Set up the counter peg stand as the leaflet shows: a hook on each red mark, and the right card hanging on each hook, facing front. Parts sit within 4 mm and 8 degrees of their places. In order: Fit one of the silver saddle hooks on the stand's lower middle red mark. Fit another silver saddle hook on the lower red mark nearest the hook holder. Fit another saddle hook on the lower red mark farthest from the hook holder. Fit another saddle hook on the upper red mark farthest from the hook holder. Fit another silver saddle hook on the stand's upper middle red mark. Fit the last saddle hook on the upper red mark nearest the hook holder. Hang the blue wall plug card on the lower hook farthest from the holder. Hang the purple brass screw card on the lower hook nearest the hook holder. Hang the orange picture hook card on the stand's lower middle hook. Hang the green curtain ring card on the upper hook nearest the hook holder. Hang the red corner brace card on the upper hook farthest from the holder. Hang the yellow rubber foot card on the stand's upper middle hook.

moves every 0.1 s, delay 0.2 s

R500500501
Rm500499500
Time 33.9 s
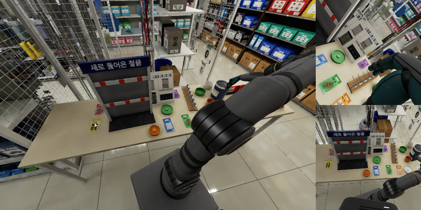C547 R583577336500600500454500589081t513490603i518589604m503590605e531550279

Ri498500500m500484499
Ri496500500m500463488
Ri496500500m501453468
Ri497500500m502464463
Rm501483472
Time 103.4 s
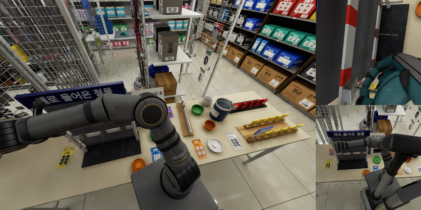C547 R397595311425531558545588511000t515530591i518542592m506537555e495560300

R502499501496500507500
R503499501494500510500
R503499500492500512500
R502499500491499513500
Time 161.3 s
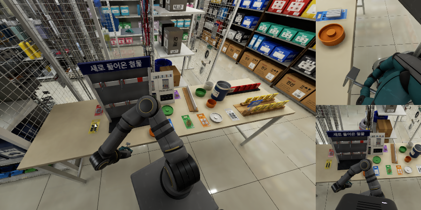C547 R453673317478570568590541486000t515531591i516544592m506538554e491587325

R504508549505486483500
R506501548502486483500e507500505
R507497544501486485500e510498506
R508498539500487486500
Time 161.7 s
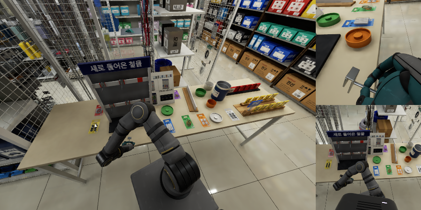C547 R453682335481568571598519507000t515531591i516544592m506538554e486593325

R506505530500490489500
R505510523500493492500
R503509513500496495500
hold
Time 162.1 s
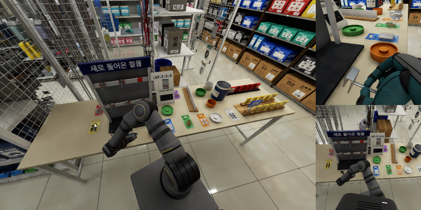C547 R455683348483571569598503522000t515531591i516544592m506538554e488594326

R501501501500499500500
hold
hold
R500503500
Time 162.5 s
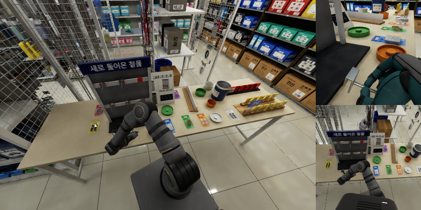C547 R456685350483571568597500524000t515531591i516544592m506538554e487595326

R500507500501500501500t501503499i500497498m500500501
R501511500502500501500t501502499
R501512500i500498499m500499502
R501511499502500500500
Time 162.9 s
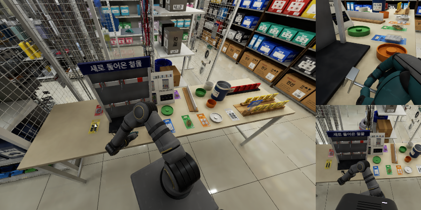C547 R456686350482571569597500525000t515531591i516544592m506538554e487596326

R500510499502500501500m500499502
R501508500507500502500
R500505500512500504500t500502499m499500502e491513497
R500502500516500504500
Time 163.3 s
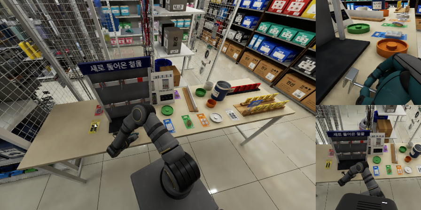C547 R456690350482569570597500525000t515531591i516544592m506537556e485599326

R501501500517500504500
R501501500516500504500
R501501500513500504500
R500500500508500503500
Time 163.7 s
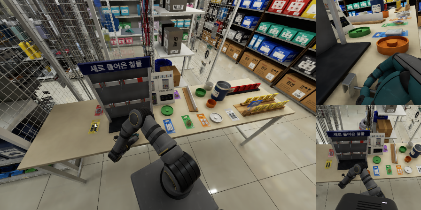C547 R456691351479553582597500525000t515531591i516544592m505536558e480605323

R500500501504500501500
hold
hold
hold
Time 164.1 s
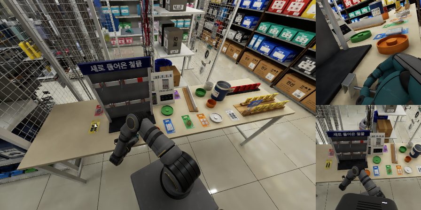C547 R455691351478544587597500525000t515531591i516544592m505537557e478607322

R501500501497500499500
R501501501494500499500
R501501501492500498500
R500501501491500498500
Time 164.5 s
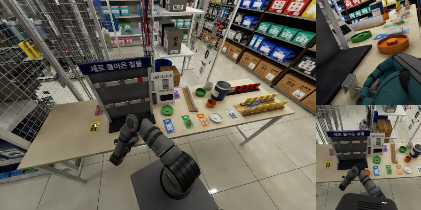C547 R456691351478546586597500525000t515531591i516544592m505537557e478606323

R500501501491500498500
R500501501491500498500e508497506
hold
R501501500497500499500
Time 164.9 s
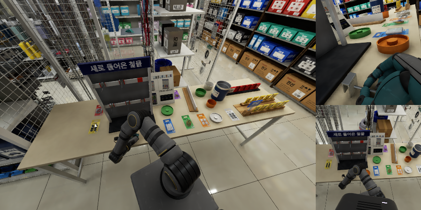C547 R455692351479555581597500525000t515531590i516544592m505537558e481604324

hold
hold
R500500501
Rt500502499i501497498
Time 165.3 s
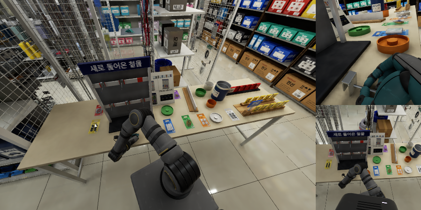C547 R455692351480559578597500525000t515531590i516544591m505537558e482604325

Rt500503499i501496498m500500499
hold
R501498500t499502500i500497499
R501495500
R501489500t500502499
R502482500
R507471500498500502500
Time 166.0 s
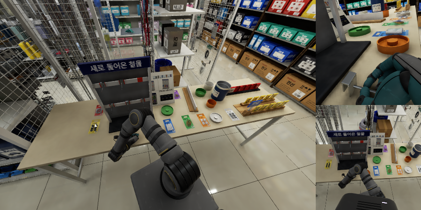C547 R456691351480559578597500525000t515531591i516544592m505536557e482603325

R513462501496499504500
R522454504494498506500e540448503
R527449506492497507500t500503499e552441498
R529445508491497509500t500504498i501496497e560436487
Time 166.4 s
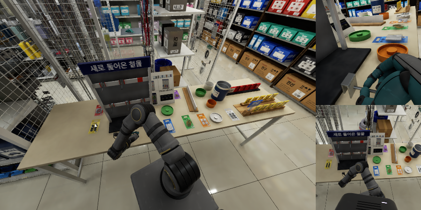C547 R458680350477560576597504526000t515531591i516543592m505536557e490589325

R527442508491496509500m500501499e562434471
R522440508491496509500t500505498e558437455
R516440508491497508500m500501498e550444441
R509443508492497507500e536455435
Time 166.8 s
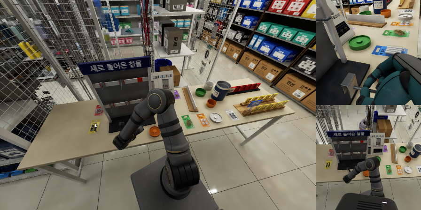C547 R468661353467565568594518529000t515531591i516543592m505537556e512566317

R503451507494497506500
R500468504
hold
hold
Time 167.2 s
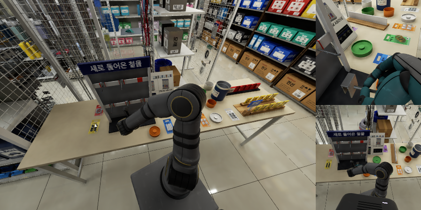C547 R470641355459568560591529530000t515531591i516544592m505538554e521552295

hold
hold
R497498506502500504500
R494497511505500508500
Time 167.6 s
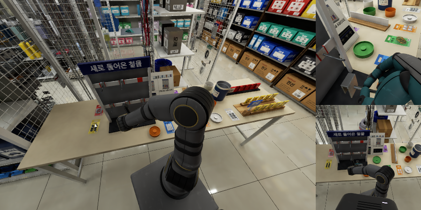C547 R470640355458568560591529530000t515531591i516544592m505538554e521552294

R491495517508500513500
R490494520509500515500
R490491523510499517500
R492489524510499519500
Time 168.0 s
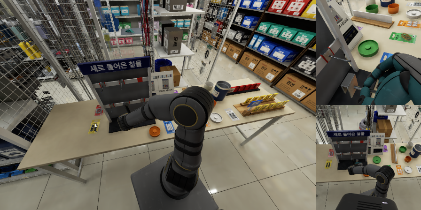C547 R467638359451559564587537532000t515531591i516544592m505538554e521552294

R496486526510500520500
R501483526508500521500
R511475528505499520500
R520470526502499518500
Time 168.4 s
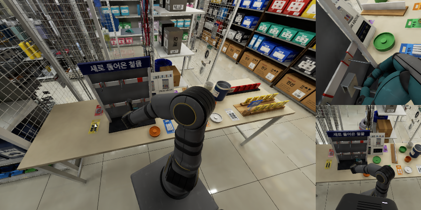C547 R464633368440538570577552538000t515531591i516544592m505538554e522552294

R523474518499499510500
R519479509497500503500e448504443
R513482504497500500500e429519444
R510486503497500499500e423531452
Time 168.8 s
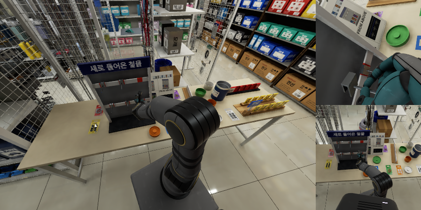C547 R470624376433524570565565540000t515531591i516544592m505538554e511550275

R509489503497499498500e440530470
R511490503496500497500e466521485
R513486503497500497500e480514491
R515479501496501492500
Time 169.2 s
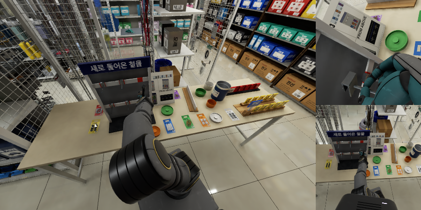C547 R474619377433527570566565538000t515531591i516544592m505538554e492557263

R516472499495501486500
R513470497494502481500
R509472495495502479500
R504476495497503478500
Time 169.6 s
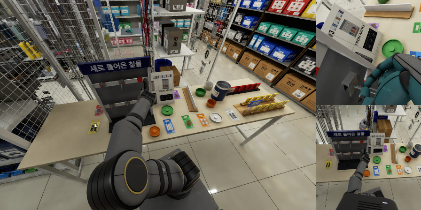C547 R480611377438539568574559533000t515531591i516544592m505538554e479568258

R501479495498503478500
R497481496498503478500
R496482498498502479500
R494484500499502479500
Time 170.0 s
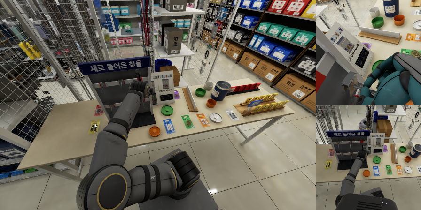C547 R482603375451555568587541529000t515531591i516544592m505538554e472576257

R493485503499502479500
R491488508500502480500
R490490514500501482500
R490495520500501486500
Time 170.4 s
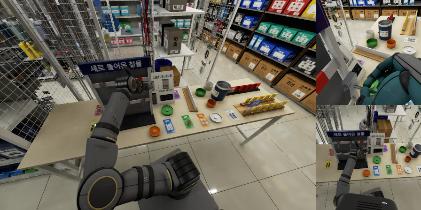C547 R480597375472568568596513525000t515531591i516544592m505538554e465585260

R490498524500500491500
R494500519500500495500
hold
R500499503
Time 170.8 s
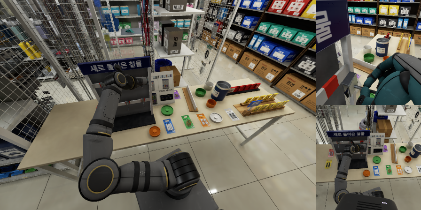C547 R477595381485572568597497524000t515531591i516544592m505538554e462588268

Rt502504498
hold
R501500502500500501500
R500499508500500506500
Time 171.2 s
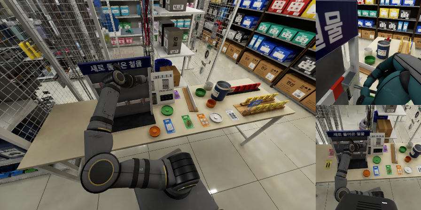C547 R476595383486572568597496524000t515531591i516544592m505538554e462588268

R498498516499501511500
R498498519499501510500
R498499516
R499500510500500502500
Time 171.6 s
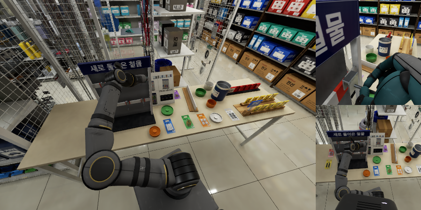C547 R475595386480571568597504523000t516531591i516544592m505538554e463585273

hold
hold
hold
R500500500502497496500
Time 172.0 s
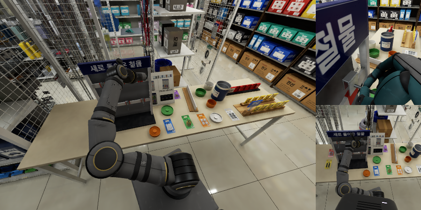C547 R475595389479571567597507523000t516531591i516544592m505538554e463585275

R500500501503495492500
R501500500503494490500
R501500501503494490500
R501500501502496493500
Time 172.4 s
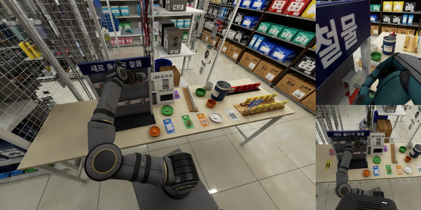C547 R475595389481570568596499528000t516531591i516544592m505538554e463586273

R500502502
R501505501
R501508501
R501510500
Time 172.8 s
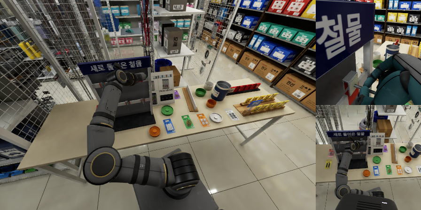C547 R475595389483570569595493531000t516531591i516544592m505538554e462587272

R501512501
R501511501
R501510501
hold
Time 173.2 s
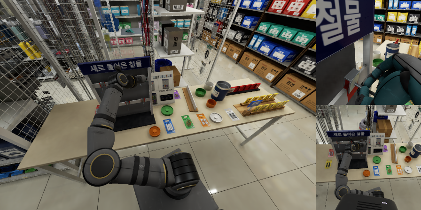C547 R475600389483570569595493531000t516531591i516543591m505538554e461589271

R500503501
Rt499505498
hold
hold
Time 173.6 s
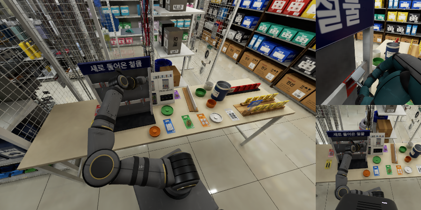C547 R475601389483570569595493531000t516531591i516543591m505538554e461590271

R503498492
R506497481
R508500468499499500500
R507506462498496500500
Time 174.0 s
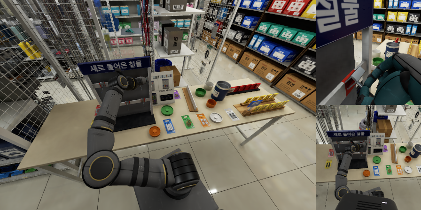C547 R475601388482570569595493531000t516531591i516544591m505538554e461590270

R499514467496491501500
R489519476495485502500
R477526484495481503500
R469531486497479504500
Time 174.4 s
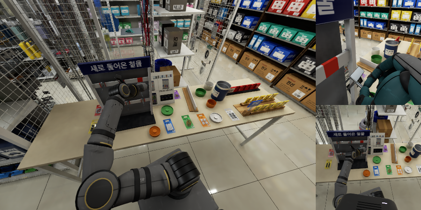C547 R475605374475572565591495541000t516531591i516544591m505538554e465587255

R463537485499480506500
R461542483500481507500
R462545481501483506500
R463547480502485506500
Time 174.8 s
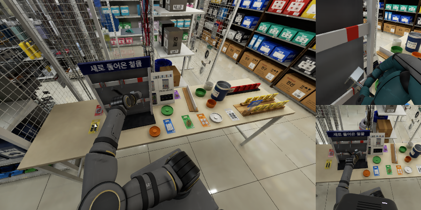C547 R461618368455571554578501562000t515531591i516544591m505538554e472581248

R464548479503487505500
R465548479503488505500
R466549479503489504500
R467549479503489504500
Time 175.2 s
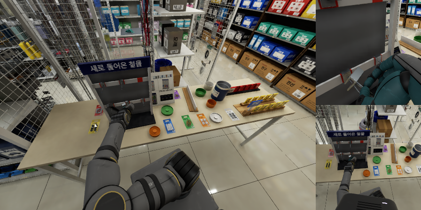C547 R447635361442566548566503575000t515531591i516544591m505538554e475579246

R467550478503490503500
R468550478503490503500
R469551478502491502500
R470551479502491502500
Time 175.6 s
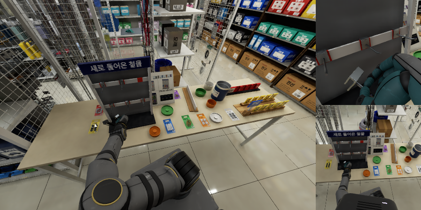C547 R436651354435562544557502582000t515531591i516544592m505538554e474578249

R473549481502492502500
R477546484502493502500
R484539488501495502500e487528502
R490532492501497501500e490523504
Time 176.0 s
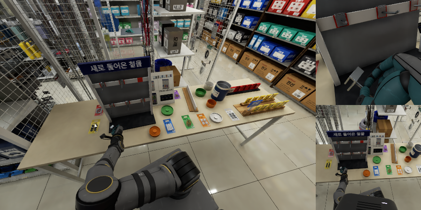C547 R425671345429559538547500588000t515531591i516544592m505538554e465590252

R496520496e494514503
R499509499500499500500e497508502
hold
hold
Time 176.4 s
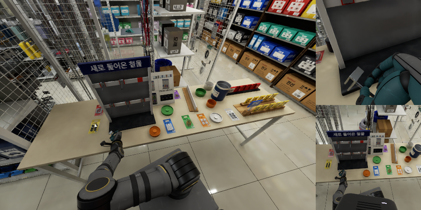C547 R422679343427558537545499589000t515531591i516544592m505538554e463596253

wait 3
R500499501
hold
hold
R499506501t500504497i500497499
R498513501
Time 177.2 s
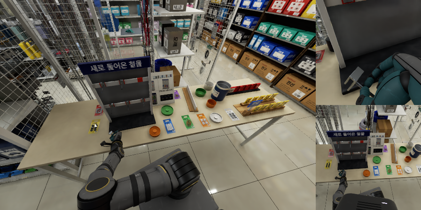C547 R422679343427558536544500590000t515531591i516544592m505538554e463596253

R497517501m500499501
R498515502t500503498i500498499m500499502
R498511502
R498508502m500500502
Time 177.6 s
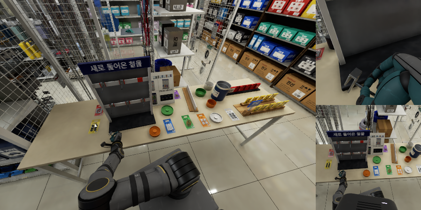C547 R421683343427558536544500590000t515532591i516544592m505537555e462600253

R497508502
R497509503
R496510503t500502499m500500501
R497509503
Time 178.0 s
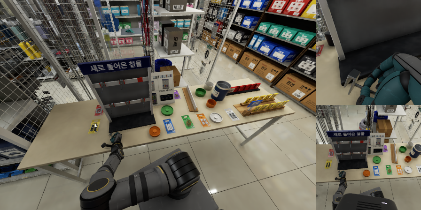C547 R419687344427558536544500590000t515532590i516544592m505537557e460604254

R498507502
R499506501m500500501
hold
hold
